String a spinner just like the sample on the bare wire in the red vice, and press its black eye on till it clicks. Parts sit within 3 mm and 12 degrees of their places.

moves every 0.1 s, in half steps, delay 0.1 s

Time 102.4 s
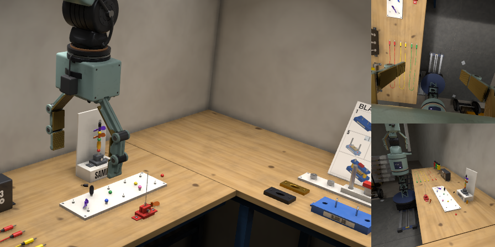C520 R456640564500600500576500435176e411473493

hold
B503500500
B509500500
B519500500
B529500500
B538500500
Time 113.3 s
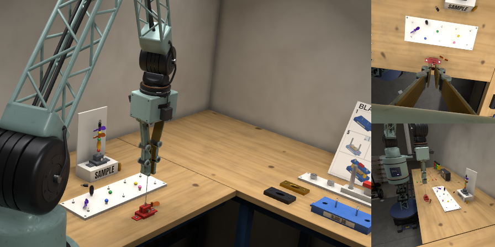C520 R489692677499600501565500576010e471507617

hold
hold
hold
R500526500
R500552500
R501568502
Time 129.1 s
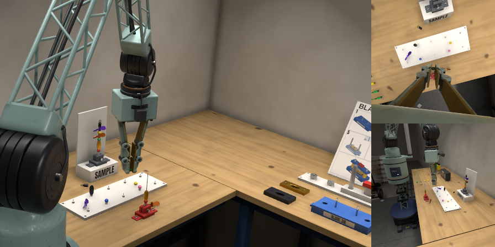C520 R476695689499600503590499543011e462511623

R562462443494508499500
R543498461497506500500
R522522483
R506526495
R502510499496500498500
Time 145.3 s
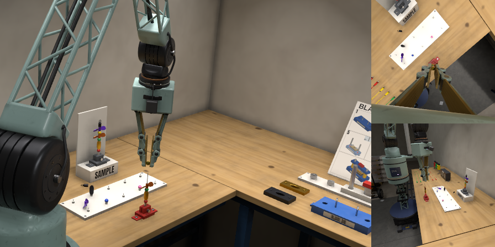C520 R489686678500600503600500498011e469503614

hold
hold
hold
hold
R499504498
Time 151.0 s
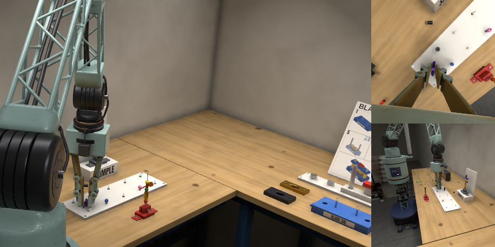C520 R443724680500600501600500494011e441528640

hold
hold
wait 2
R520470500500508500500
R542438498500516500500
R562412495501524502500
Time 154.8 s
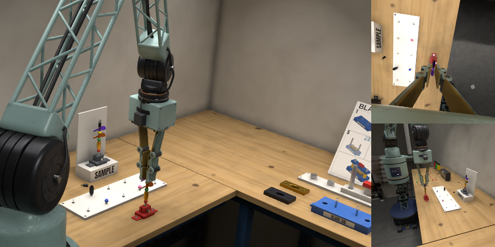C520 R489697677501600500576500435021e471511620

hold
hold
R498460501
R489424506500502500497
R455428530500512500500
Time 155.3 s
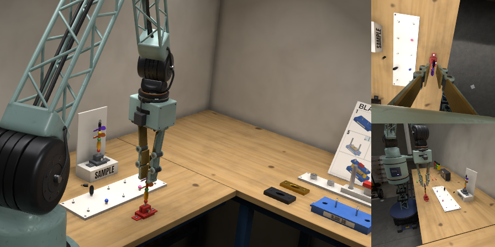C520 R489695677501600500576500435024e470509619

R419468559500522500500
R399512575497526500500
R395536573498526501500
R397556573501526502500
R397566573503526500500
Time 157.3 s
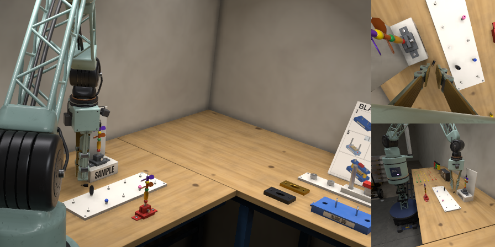C520 R434719716501600500535499406021e434540647

R500526500503502500500
R500516500
R500506500
R500504500
hold
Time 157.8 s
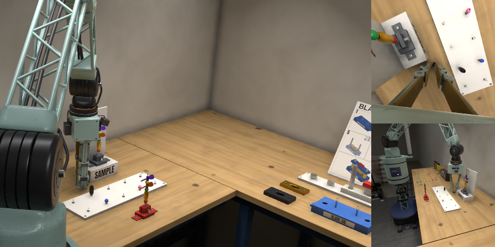C520 R434727716501600500533500405021e434544650

R500502500500500500490
R500502500500500500479
hold
hold
hold
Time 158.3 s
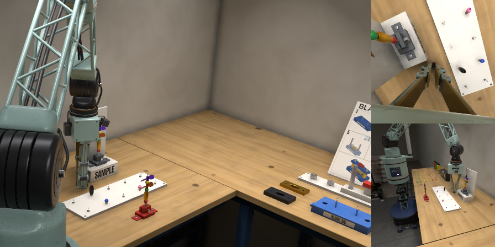C520 R434727716501600500533500405011e434545650

hold
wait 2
R505470496497502505500
R516440488494506512500
R541424468485514527500
R564430452478520540500
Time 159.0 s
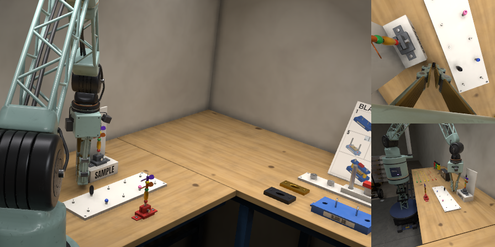C520 R435724716499600499532500405010e436540647

R575438446478522550500
R575442446482524555500
R573448447488524556500
R573452450492524555500
R572454449498526555500
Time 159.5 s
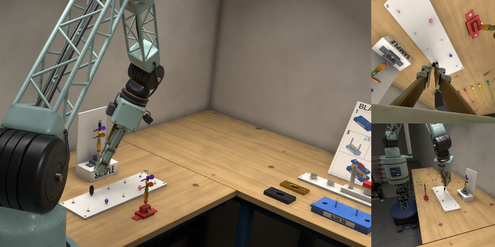C520 R451707703465593490515495401010e469535640

R570458450502528557500
R570460450506528559500
R570462453510532558500
R570464453513536559500
R570466453517538558500
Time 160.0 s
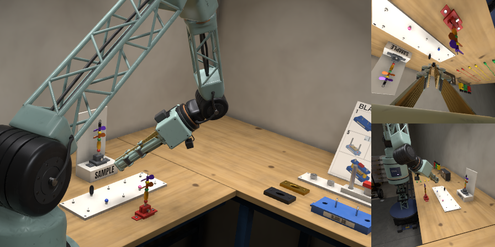C520 R471694689423563508489499401010e505540628

R570472453520544558500
R568478454523548558500
R562486459525550551500
R551500470522546544500
R532512482516536533500
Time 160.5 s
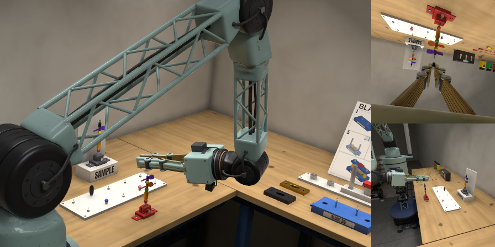C520 R488687677415519549450502413010e539557614

R518516491512522521500
R506510495506510511500
hold
hold
hold
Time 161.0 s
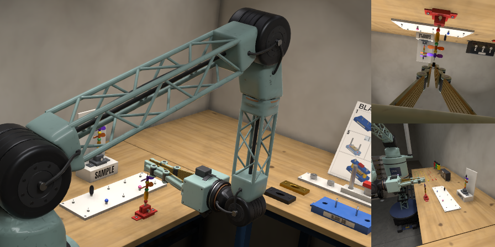C520 R493690674424500565435499424010e549572611

hold
hold
R500502500
R498506501
R498508501
R500510500
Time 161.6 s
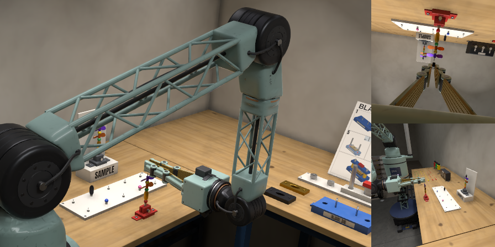C520 R493690674424501565435499424010e548572611

R500510500
R500510500
hold
hold
R500500500
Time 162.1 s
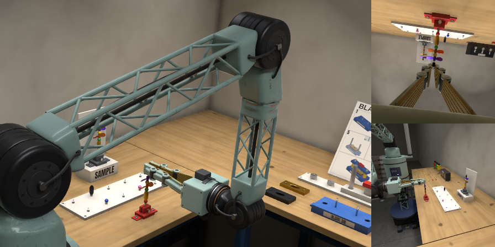C520 R493692674424500565435500424010e549574612

hold
hold
R500504500
R500510500
R500512500
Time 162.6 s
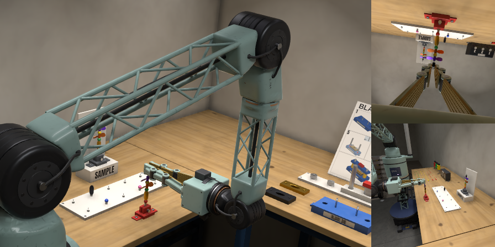C520 R493693674424501565435499424010e549574612

R500512500
hold
hold
R500504500
R500500500
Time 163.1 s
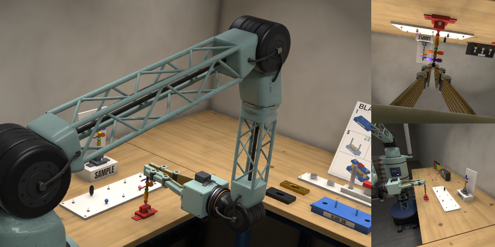C520 R493694674424499565435500424010e549576612

R500498500
R500496500
hold
hold
hold
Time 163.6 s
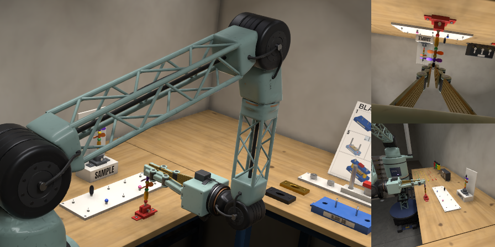C520 R493693674424501565435500424010e549574612

R500498500
R500500500501500502520
hold
hold
hold
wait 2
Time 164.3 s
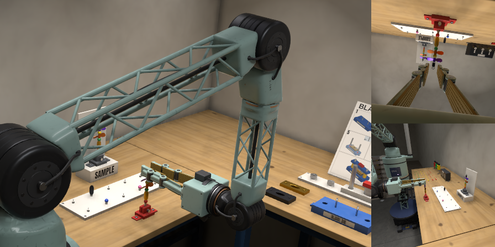C520 R493693674424501565435500424030e549575612

R503500498
R521500481
R543496464
R555484454
R554472455
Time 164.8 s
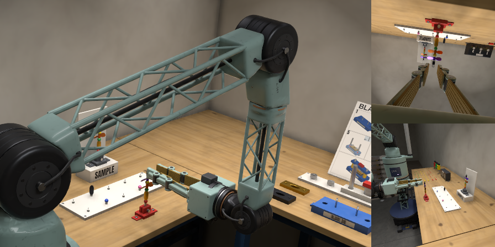C520 R499693669424500565435499424030e553575608

R541466462
R530468474
R514480489
R503492498
hold
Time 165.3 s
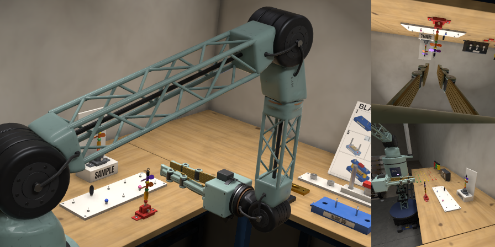C520 R507686662424501565435499424030e558568598

hold
R500500500500500500500
hold
hold
hold
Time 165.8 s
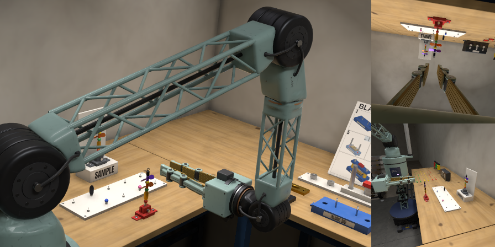C520 R507686662424501565435499424030e558568598

hold
hold
hold
hold
hold
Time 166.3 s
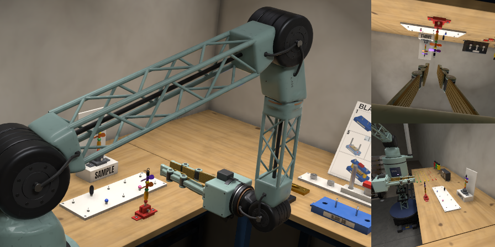C520 R507686662424501565435499424030e558568598

done
